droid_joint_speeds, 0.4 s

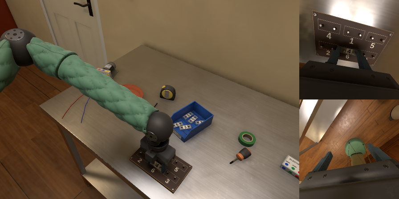R joints 102 27 -80 122 107 -97 97, 542 38 248, 0 0 -100, 0 -100 0, 110. L joints 109 53 -119 105 97 -74 -99, 768 331 24, 0 0 -100, 56 -83 0, 49. Torso joints 609. Camera 637 -35 706, 20 70 -69, 96 -29 -1

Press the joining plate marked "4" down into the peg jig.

[0.00, 0.00, 0.00, 0.00, 0.00, 0.00, 0.00, 0.00, 0.00, 0.00, 0.00, 0.00, 0.00, -0.01, -0.01, 0.41, 0.000]
